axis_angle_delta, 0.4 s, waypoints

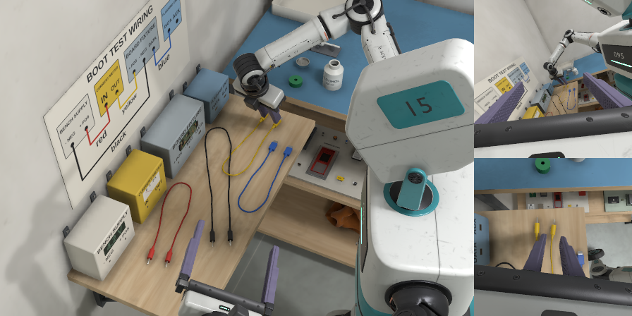R 369 -501 66, -20 -33 -92, -87 50 0, 29. L 379 145 402, -5 -100 -7, -95 7 -32, 128. Camera 279 835 1427, 9 -65 -75, -99 -12 -1

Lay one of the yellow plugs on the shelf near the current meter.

right position: -1.4 -2.3 -4.9; rotation: -0.11 -0.68 0.72 0.7
left position: 0.0 0.0 0.0
